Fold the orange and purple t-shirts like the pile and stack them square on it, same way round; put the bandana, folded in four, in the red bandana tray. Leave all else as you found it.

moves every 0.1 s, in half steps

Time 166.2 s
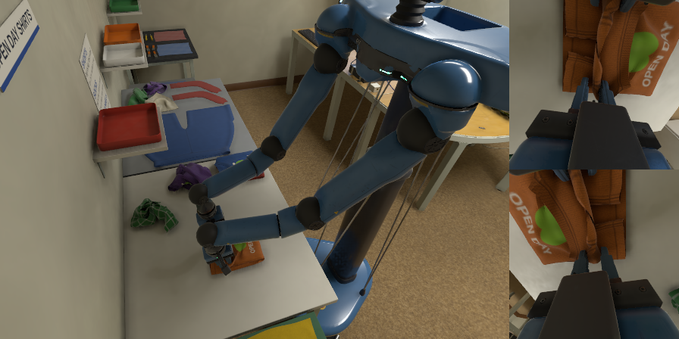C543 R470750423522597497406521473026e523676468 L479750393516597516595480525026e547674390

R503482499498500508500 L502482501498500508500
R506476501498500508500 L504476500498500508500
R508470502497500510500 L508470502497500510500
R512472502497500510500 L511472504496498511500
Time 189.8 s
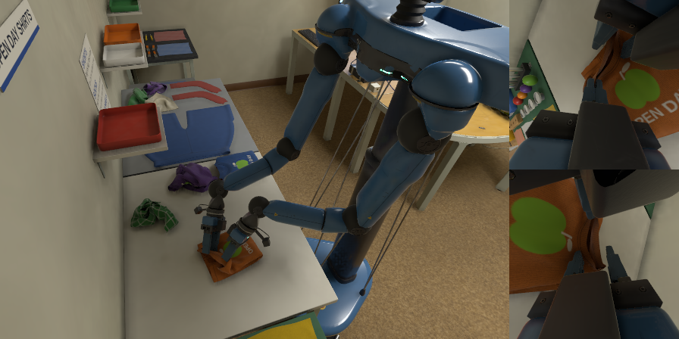C543 R463748402488569429459431440044e538686481 L479742392451580465539556573003e586691398

L492482491516516488500
L492486491516516488500
L492492491515516486500
L490496490515516486500
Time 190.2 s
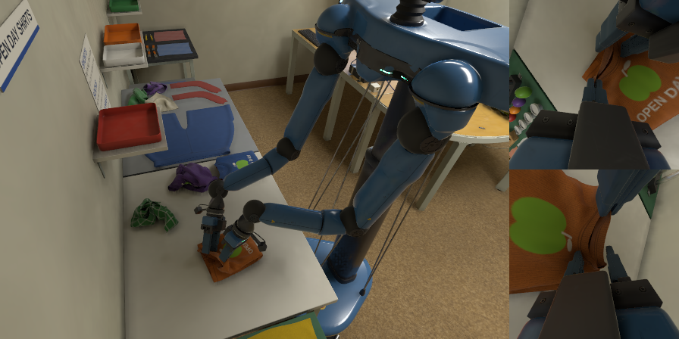C543 R463748402488569429459431440044e538686481 L477739390456587480553543573003e583690396

L488500489513518485500
L485500487511520485500
L481502485511520485500
L480504486511520485500
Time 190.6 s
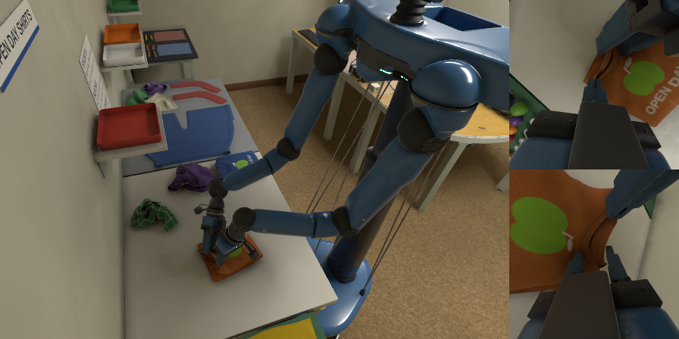C543 R463748402488569429459431440044e538686481 L474739387464593495567530568003e575688394

L479504488509522484500
L482504487509520484500
L483506490508518486500
L483510493510518487500
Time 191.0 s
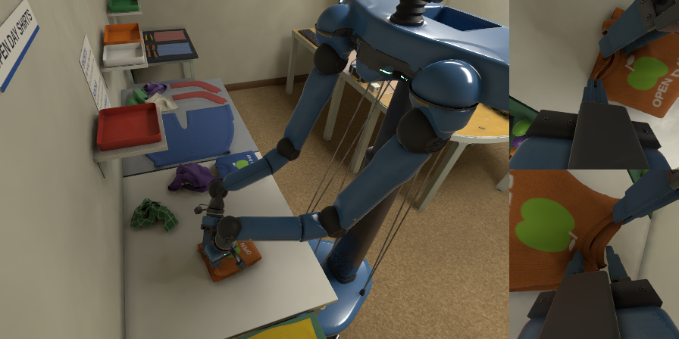C543 R463748402488569429459431440044e538686481 L469741385475597506580517558003e564684390

R500500500 L487514495509516489500
L487522495509514489500
L489530496509514489500
L490532494508512491500
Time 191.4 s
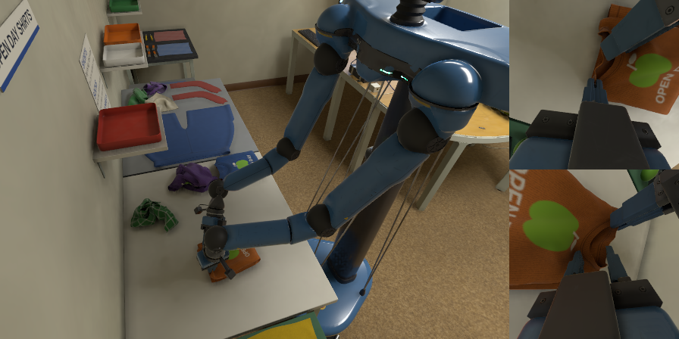C543 R463748402488569429459431440044e538686481 L466746384485598515587506549003e554678387

L493528496505510491500
L496520500503506495500
L498510499
L500502500500502500500
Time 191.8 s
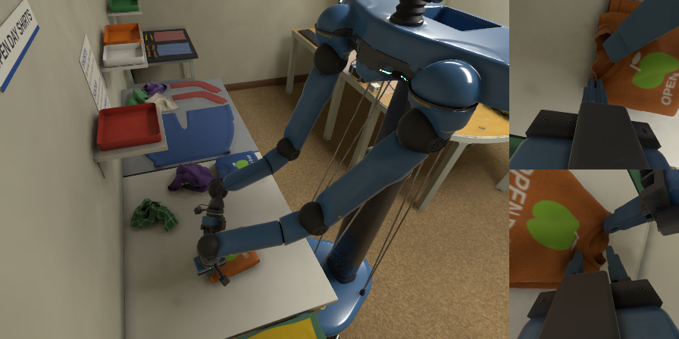C543 R463748402488569429459431440044e538686481 L465751383490598518589501545003e548674386

hold
hold
hold
hold
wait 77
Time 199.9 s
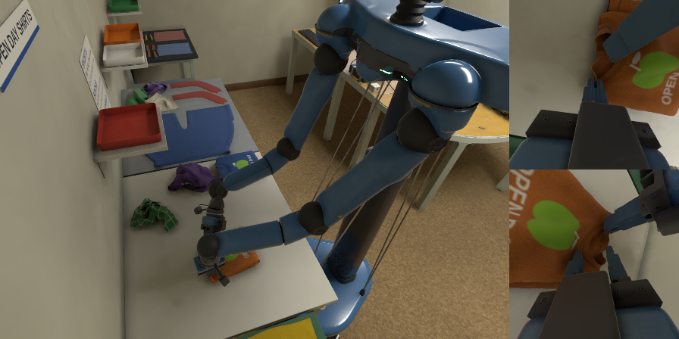C543 R463748402488569429459431440044e538686481 L465750384490598518590501544003e548674386

L501504498
L503508499
L502510501
R500502500 L502512501
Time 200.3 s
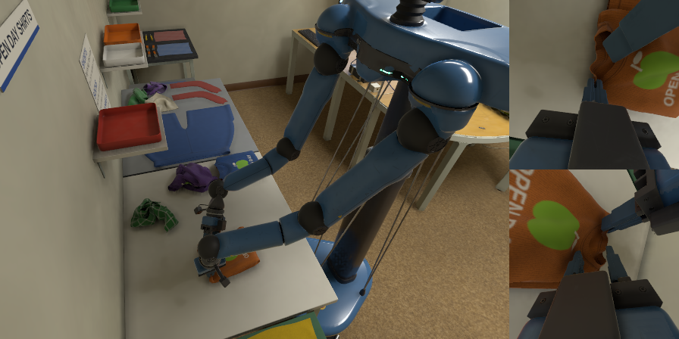C543 R463748402488569429459431440044e538686481 L465752384490598518590501544003e547674386

R499502502 L500508500
R500500504 L500504500
R499500506
R497500510
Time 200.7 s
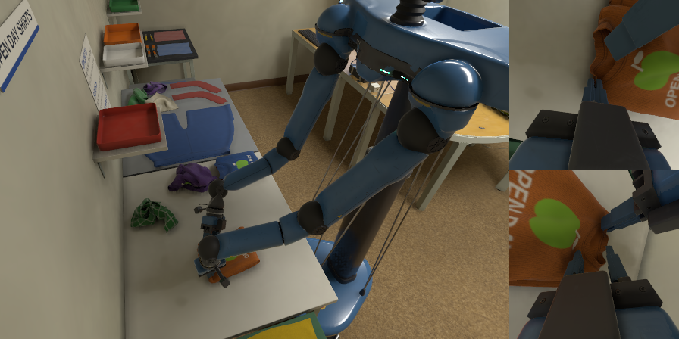C543 R463748403488569429459431440044e538686481 L465753384490598518590501544003e547673386

R495500513
R496500516
R495500513
R497500510
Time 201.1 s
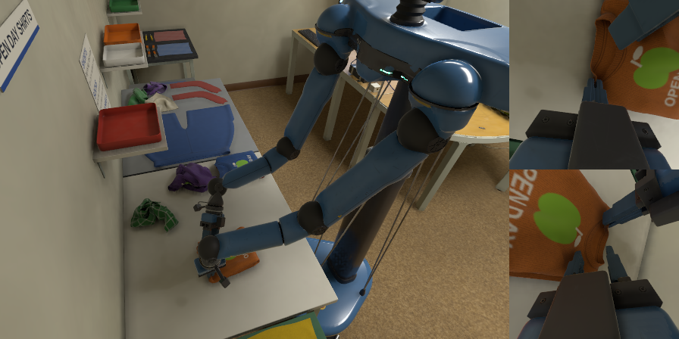C543 R462748406488569429459431440044e538687482 L465753384490598518590501544003e547674386

hold
R499500502
hold
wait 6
L500498500500500500519
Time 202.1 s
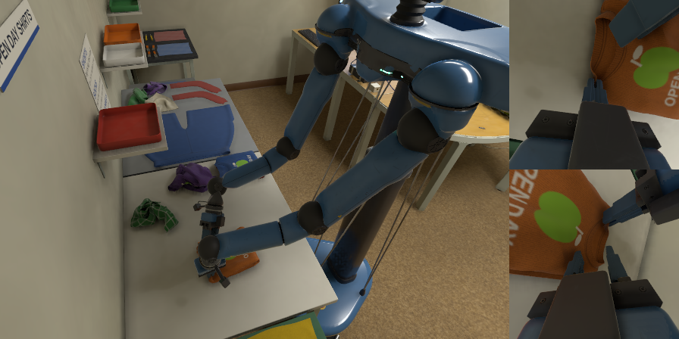C543 R462748406488569429459431440044e538687483 L465753384490598518590501544003e547674386

R502498501 L500496500
R501494503 L498494499502498501500
R503490504503502499500 L495492497501498503500
R503484504504504497500 L488494493497500505500
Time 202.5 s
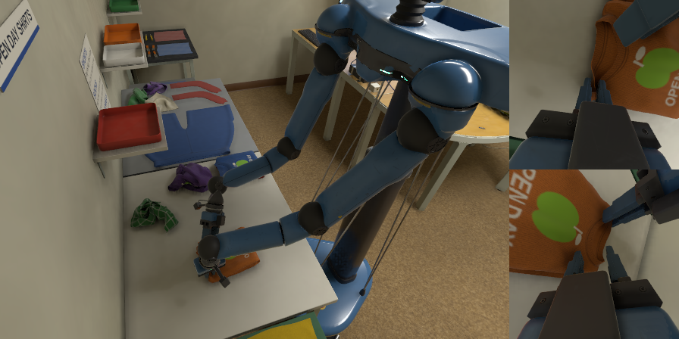C543 R462747407487570430458432440044e539687483 L465752383488598518589502545021e548674385

R504480505507506495500 L482498492495500509500
R504476505512512491500 L475498491493498512500
R506474506518518489500 L473498487489498515500
R508478507520520488500 L483496486491498511500
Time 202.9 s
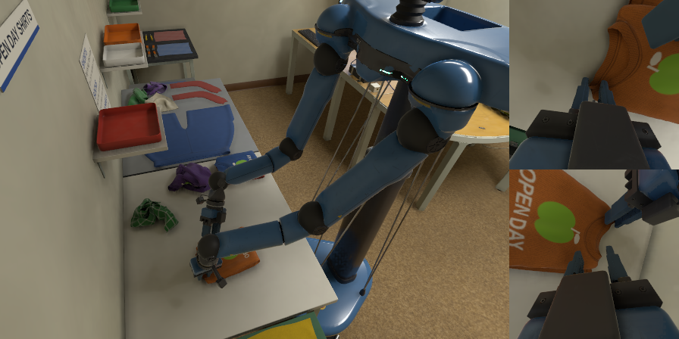C543 R463742408486578439447442438044e541688483 L459751381480597512588513545022e548674386

R511482504520518488500 L496490486494500506500
R515484502520516486500 L511476485496502503500
R521486500520516484500 L520460481496504500500
R524488498522516485500 L527450476496506500500
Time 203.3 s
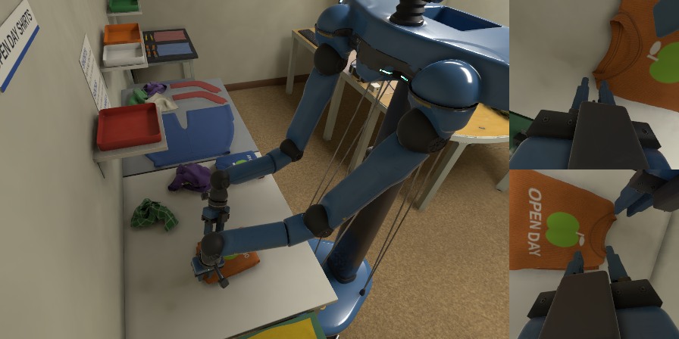C543 R467739409488588453434458438044e541687480 L462745377478597509589516543022e552677386

R526490499522518485500 L533446475496506500500
R529492498522518485500 L538450473497506498500
R531496499521516487500 L541456472497506498500
R529498498522516489500 L547466474497504498500
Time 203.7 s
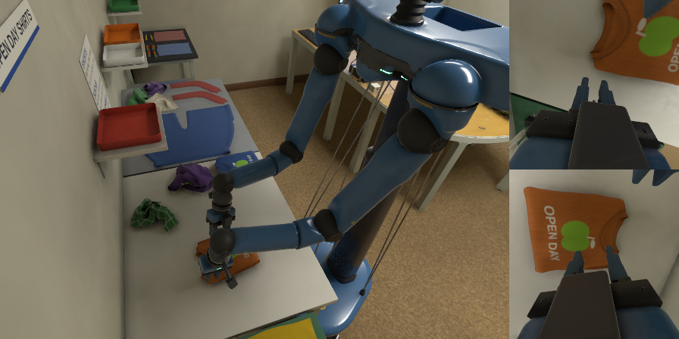C543 R473737408492595470422475442044e540686476 L470734371479597507591517539022e559681385

R531498499521518491500 L556474474497504498500
R533498498518520492500 L568478474497506498500
R535500499517520494500 L578478475494506499500
R535500499518518496500 L589482477492504498500
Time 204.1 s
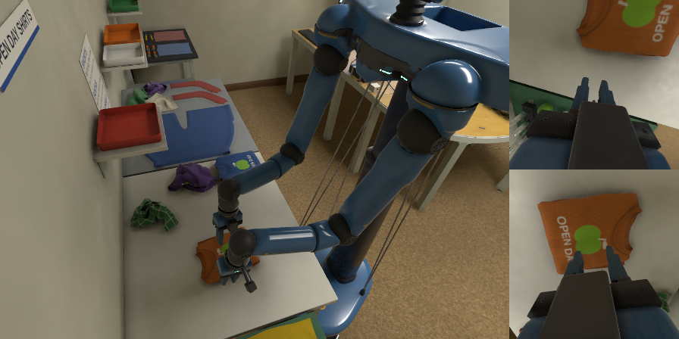C543 R480737408494599485413487452044e541685473 L486729365480598504592517535022e571686385

R535500499518518496500 L595486478495504497500
R531498499515516497500 L582490482497504498500
R522498498510512499500 L559494485497502498500
R510500499 L530498492
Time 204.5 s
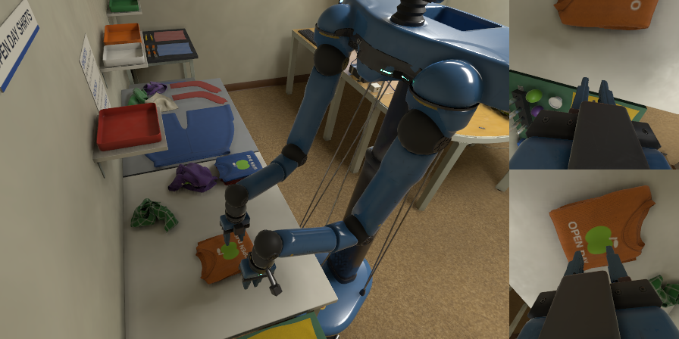C543 R486737407494600495408493461044e542685470 L502727361481598502593517532022e584690388

L508500498498500499500
hold
L499500502
R502500501499500502497 L501500503500500500520
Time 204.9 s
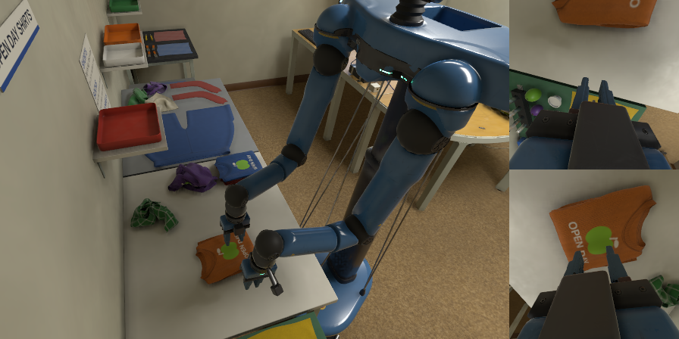C543 R486737407494600495408493461044e542685470 L502727361481598501593517532022e585690388

R507500508499500506500 L508500511497500505500
R513500519496498511500 L517504523494500510500
R518500529491496520500 L524508539491500516500
R523500536488496525500 L528510548488502521500
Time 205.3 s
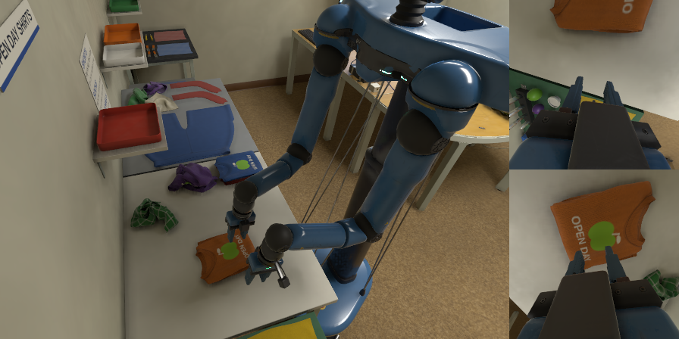C543 R489737412483598490411481460041e549688476 L506729367472596496591527531042e594692392

R524502539489496528500 L528512552486502524500
R522502535489496528500 L526514551488500525500
R519504531487496527500 L523516549489500524500
R519504527487496527500 L519518548489500524500
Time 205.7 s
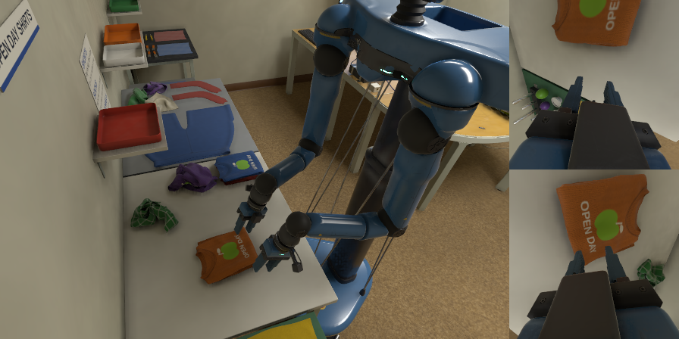C543 R494738419464591481418459460041e562692492 L511732378455589488585546527042e614691397

R518506526487496527500 L516520546491502525500
R517506523487496527500 L511520545491502525500
R516506520488496525500 L508522546491500525500
R515508518487496527500 L504522546490500526500
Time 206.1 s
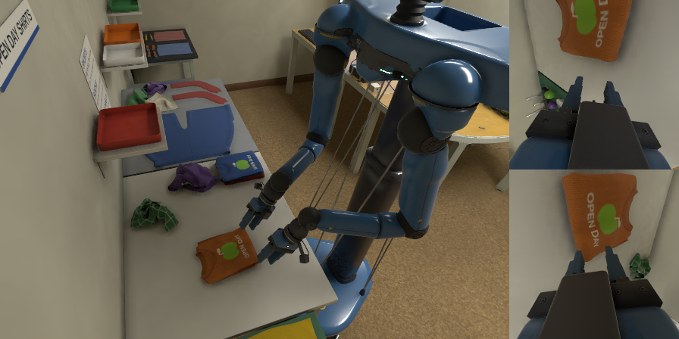C543 R498739424447580471430440462041e572691506 L514737388440578482574563523042e628688393

R513514517485496531500 L500526548489502528500
R514520515482496531500 L497530551490502531500
R513526514481498533500 L497534551491502532500
R512528511482498531500 L496534548492502530500
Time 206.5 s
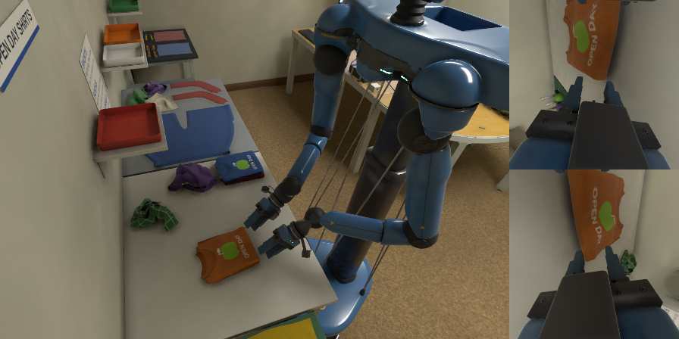C543 R501744427430560461448420470041e578689518 L513744399423560477558580516042e630687384

R510526506485498523500 L495530538494500527500
R504524505488498516500 L492524526496500519500
R490520497 L484520507500500509500
R480516491 L476516493
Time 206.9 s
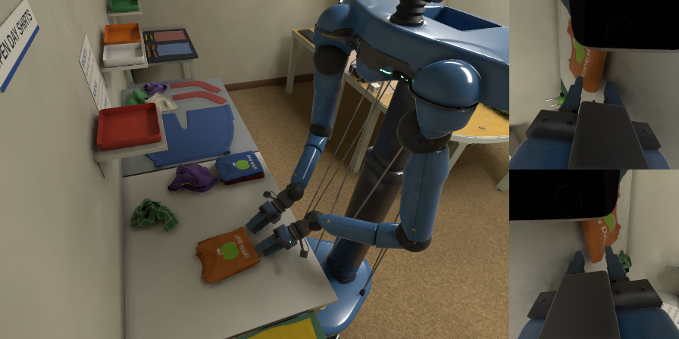C543 R500749427425550456457414475041e577688520 L511749404417550476548586514042e624688382

R473510487 L475510488
R472504489 L473502487500500500500
R474500490 L475500488
R477500492 L478500490
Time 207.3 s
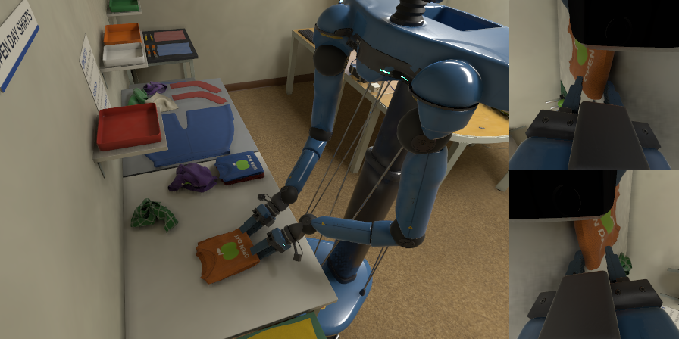C543 R495750425425550457456414475041e577690514 L505750401417550476548586514042e622689386

R483500493 L483500493
R490500494 L490500494
R495500497
hold
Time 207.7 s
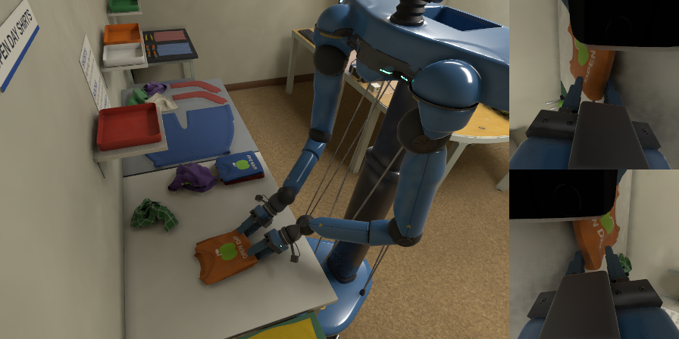C543 R492750424425550457456414475041e576690512 L503750400417550476548586514042e621690387

hold
R500498500500500500460 L500498500500500500460
L500500500500500500460
L500500500500500500460
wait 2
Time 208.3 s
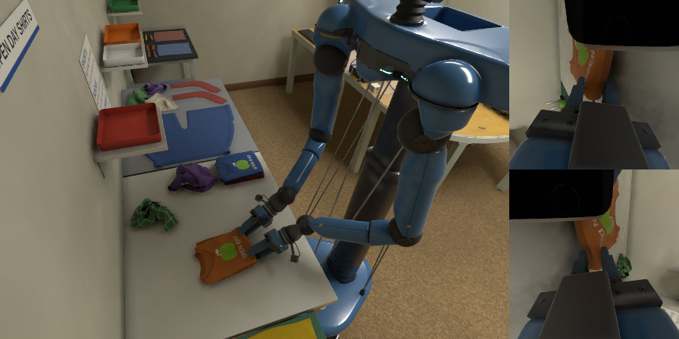C543 R492750424425551457456414475020e576690512 L503750400417550476548586514028e621690387

L500500500500500500490
L500500500500500500493
L500500500500500500491
L500498500500500500491
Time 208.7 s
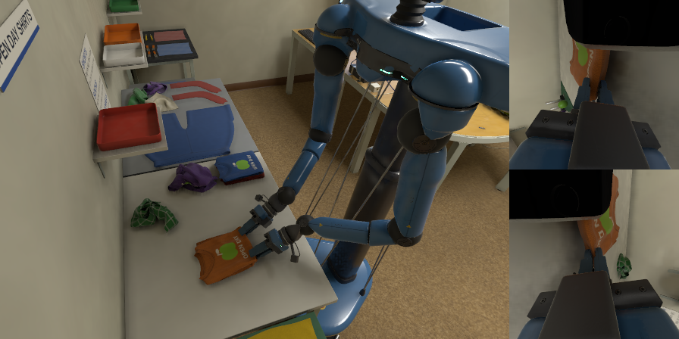C543 R492750424425550457456414475007e576690512 L503750400417550476548586514018e621690387

L500498500500500500491
L500500500500500500495
L500500500500500500495
L500500500500500500495
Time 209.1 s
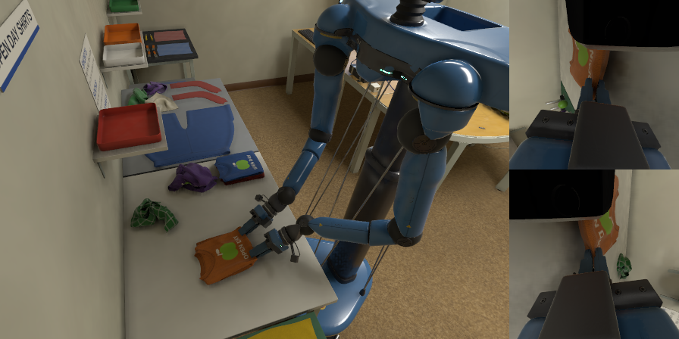C543 R492750424425550457456414475007e576690512 L503750400417550476548586514010e621690387

L500500500500500500495
hold
hold
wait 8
R500488500498500503500 L500486500499500502500
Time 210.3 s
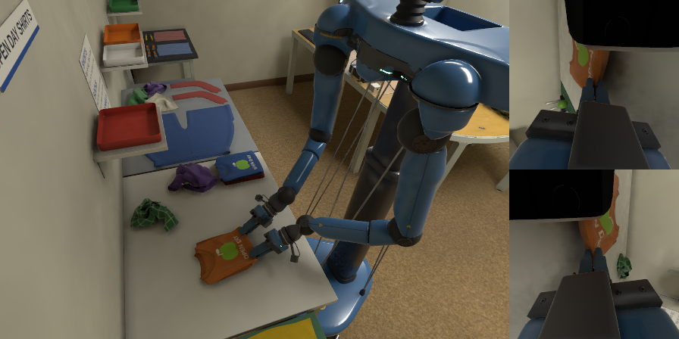C543 R492750424425550457457413475007e576690512 L503750400417550476548586514007e621690387

R500472500497500505500 L500472500497500505500
R500458500496500507500 L498458499498500508500
R500446500495502509500 L497446498499500511500
R498442499494502510500 L495440497498500512500
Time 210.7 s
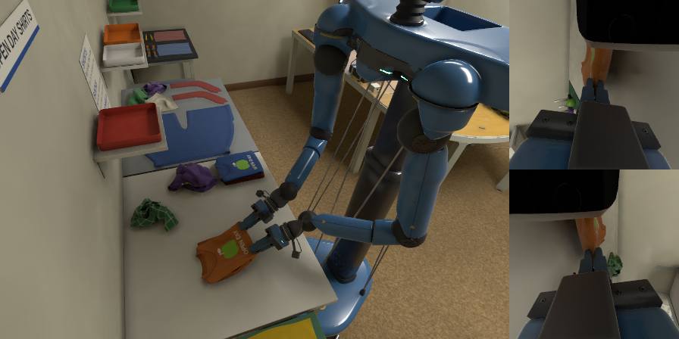C543 R492740424422544456462410478007e577689515 L502740400414545476543590512007e623689386

R497442498493502512500 L494440499495502513500
R494442499493502512500 L490442497495502513500
R489442499493502512500 L487444495497502514500
R484444496492502514500 L482444495496502516500
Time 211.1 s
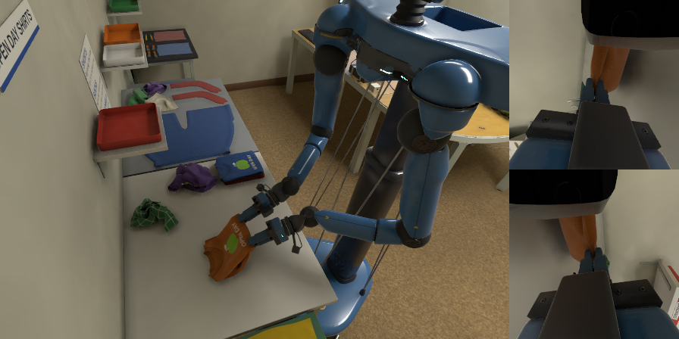C543 R491727424418535455469406483007e578689517 L500727399409535476534594509007e626688385

R482444495492502514500 L481444494496502516500
R481444494492502514500 L479444493496502516500
R481444494492502514500 L479444493496502516500
R481444494492504514500 L478444494496502516500
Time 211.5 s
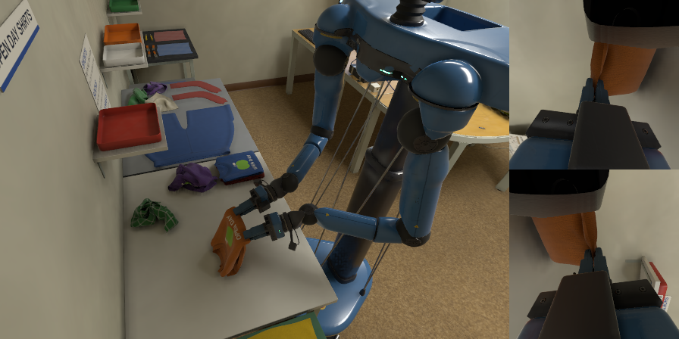C543 R486715422414524454479403489007e578689517 L495715398406523477523597506007e626688386

R482444495492504514500 L480444495497502514500
R482444495494502515500 L481444494497504514500
R482444495494502515500 L481444494496504516500
R481444496492504514500 L481446494496502516500
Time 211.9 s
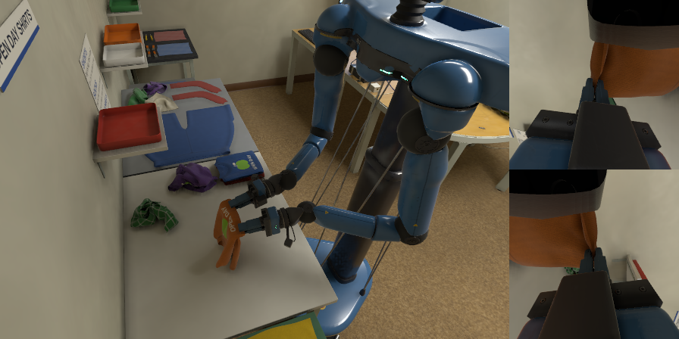C543 R482703421411512455489401494007e578689515 L491703397403512478512599502007e625689388

R483448497492504514500 L480446495496502516500
R486456497493502512500 L483456497497502514500
R490468497495502509500 L489468499499502511500
R496484500497502505500 L495482497
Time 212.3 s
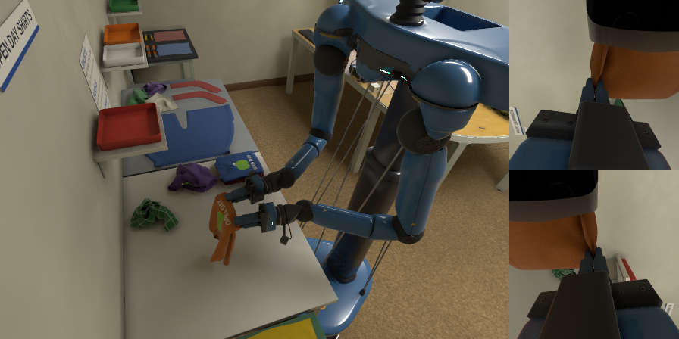C543 R480695421410504457497400499007e577690513 L488695396402503480503600501007e623689389

R500494500
hold
hold
hold
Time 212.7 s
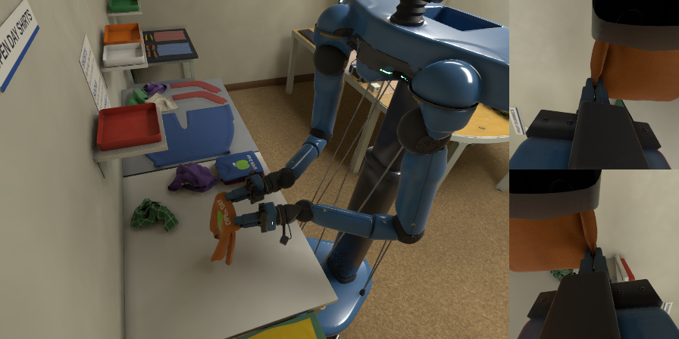C543 R480695421410503457497400499007e577690513 L488694396402503480503600501007e623689390

hold
hold
hold
hold
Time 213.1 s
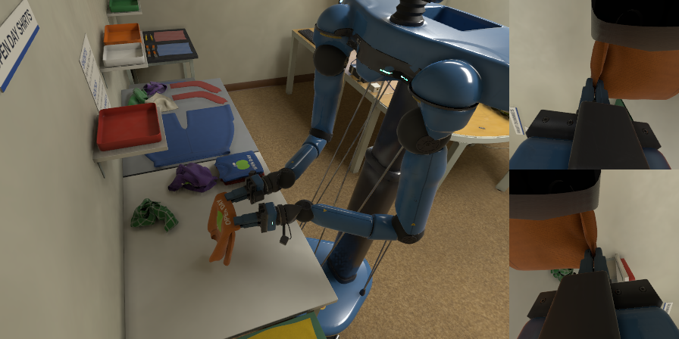C543 R480695421410503457497400499007e577690513 L488695396402503480503600501007e623689390

hold
hold
hold
hold
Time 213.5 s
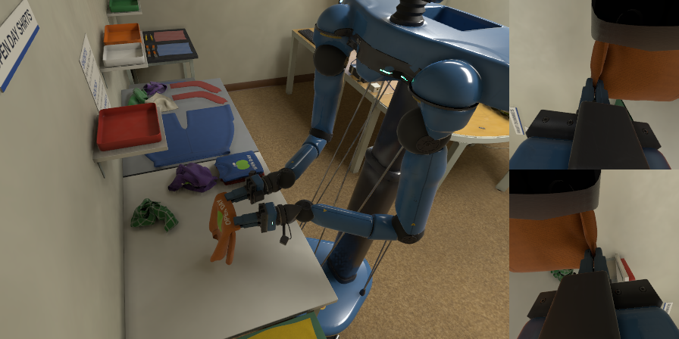C543 R480695421410503457497400499007e577690513 L488695396402503480503600501007e623689390

hold
hold
hold
hold
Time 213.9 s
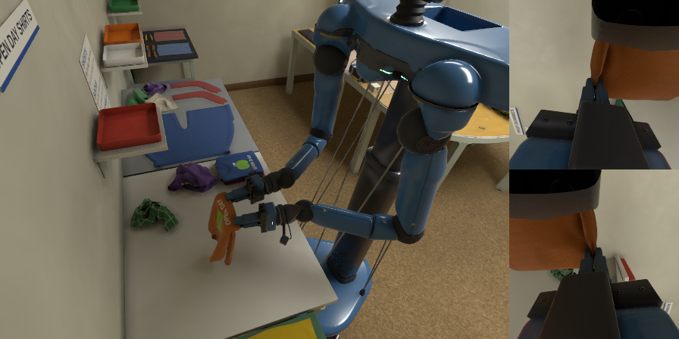C543 R480695421410503457497400499007e577690513 L488695396402503480503600501007e623689390

hold
hold
hold
hold
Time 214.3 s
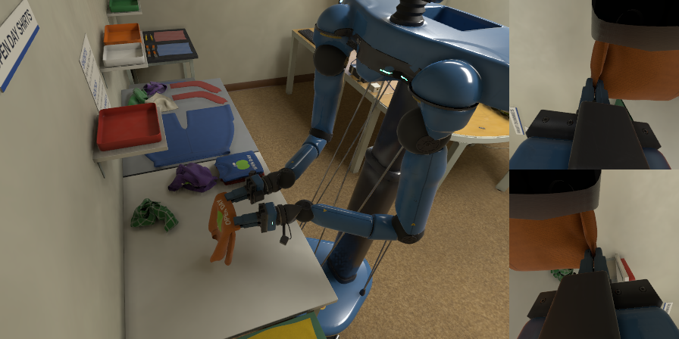C543 R480695421410503457497400499007e577690513 L488695396402503480503600501007e623689390

hold
hold
hold
hold
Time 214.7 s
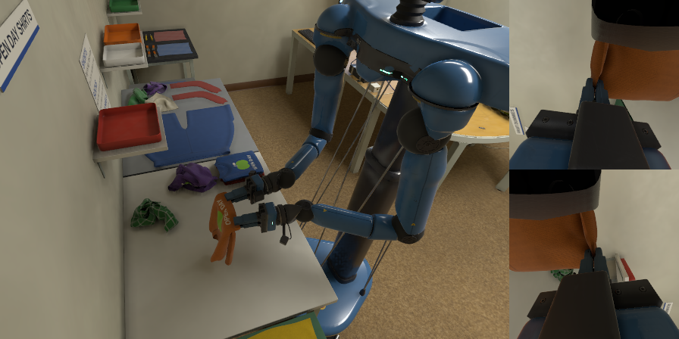C543 R480695421410503457497400499007e577690513 L488695396402503480503600501007e623689390

hold
hold
hold
hold
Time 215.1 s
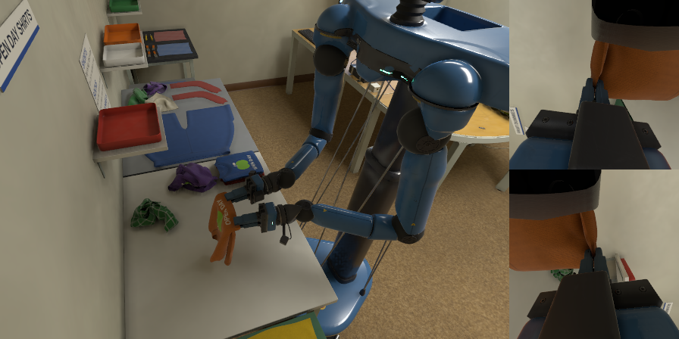C543 R480695421410503457497400499007e577690513 L488695396402503480503600501007e623689390

hold
R500490500e500490500 L500490500e500490500
R500476500e500476500 L500476500e500476500
R500468500e500468500 L500468500e500468500
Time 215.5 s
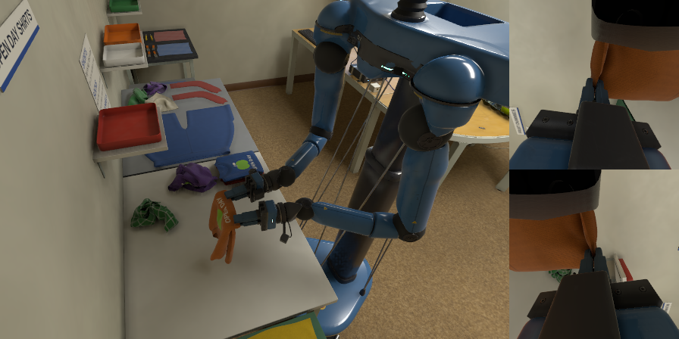C543 R480691421410503457497400499007e577688513 L488691396402503480503600501007e623687390

R500472500e500470500 L502472501e500470500
R500484500 L502484501
hold
hold
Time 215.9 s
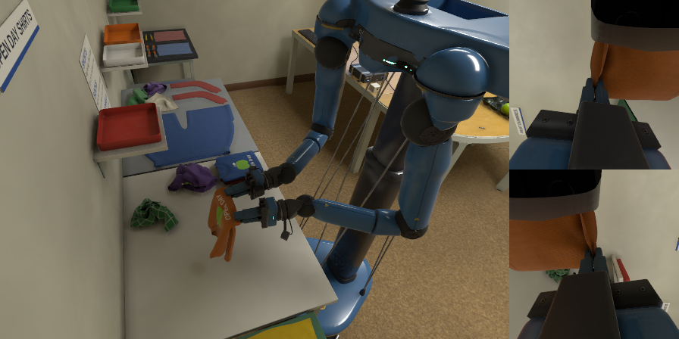C543 R480688421410503457497400499007e577684512 L488688396402503480503600501007e623683389

hold
hold
L500498500
hold
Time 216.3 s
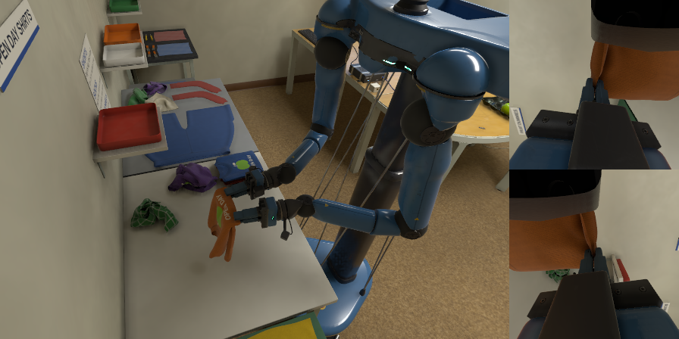C543 R480688421410503457497400499007e577684512 L488688396402503480503600501007e623683389

B499499500
B498497500
B496493500
B494489500
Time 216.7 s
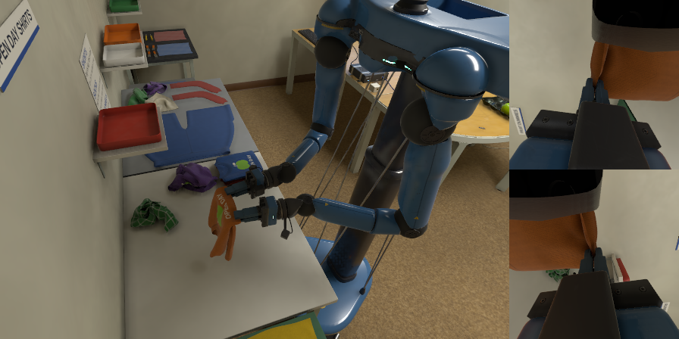C543 R480689422410503457497400499007e577684514 L488688397402503480503600501007e624683391

B492484499
R502498505 B490480499
B487476499
B485472500
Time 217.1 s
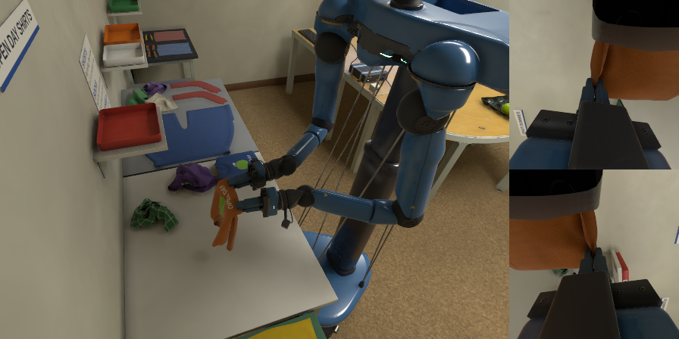C543 R481689433410503457497400499007e578684524 L490688409402503480503600501007e625683400

B483468500
B482466499
B480463499
B479460499
